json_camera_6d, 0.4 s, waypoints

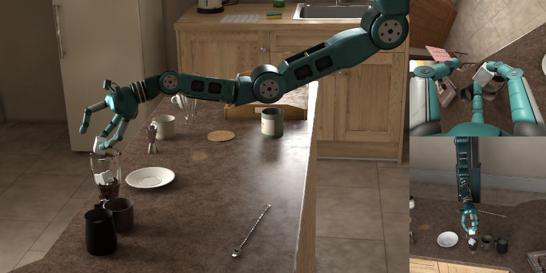R -287 4 1850, -60 78 19, 77 48 42, 52, tips 0 -46 152, 24 14 155, -24 14 155. Camera 902, -5 -93 -37
{"arm": {"position": [-0.287, 0.004, 1.850], "rotation": [-0.235, -0.403, 0.884, 0.765, 0.484, 0.424], "gripper": 0.052, "thumb": [0.000, -0.046, 0.152], "index": [0.024, 0.014, 0.155], "middle": [-0.024, 0.014, 0.155]}}

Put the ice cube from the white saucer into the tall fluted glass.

{"arm": {"position": [-0.286, 0.018, 1.856], "rotation": [-0.237, -0.398, 0.886, 0.763, 0.488, 0.424], "gripper": 0.037, "thumb": [0.000, -0.047, 0.152], "index": [0.014, 0.008, 0.151], "middle": [-0.014, 0.008, 0.152]}}
